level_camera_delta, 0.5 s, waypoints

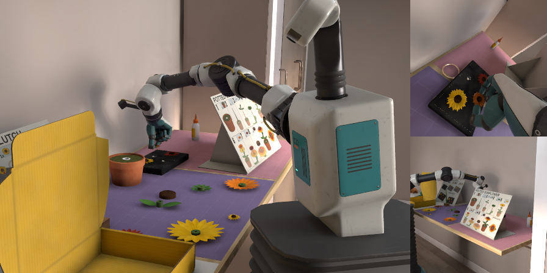R -166 496 1821, 1 100 -3, 27 3 96, 16, tips 17 25 106, 17 68 107, 6 44 64, -10 41 58, -22 41 52. Base. Camera 573, 0 24 97, 100 -2 0

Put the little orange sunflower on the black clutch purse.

R531513527504515500497t501501499i501496499m500500500r500500500l501499501 B500500500
